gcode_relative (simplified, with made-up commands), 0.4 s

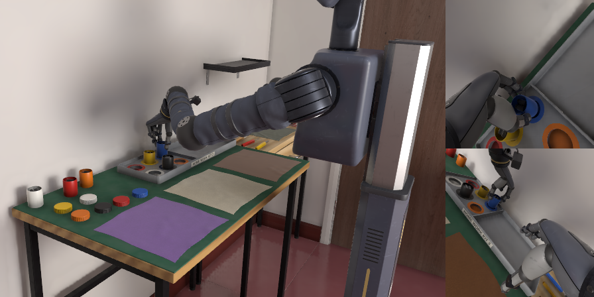R 496 -283 122, 27 13 -96, 87 41 29, 96, tips 15 -12 123, 21 106 124, 4 106 125, -13 107 122, -28 104 102. L 673 -70 64, -1 0 -100, -95 30 0, 32, tips 15 -22 125, 24 -68 125, 6 -69 125, -10 -42 56, -22 -42 51. Base. Camera -226 1129 541, 45 -84 -31, -87 -49 5

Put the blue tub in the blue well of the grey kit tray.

T2 G91 G1 X-0.2 Y-0.4 Z-4.9 A0.0 B0.0 C0.0 S17.6
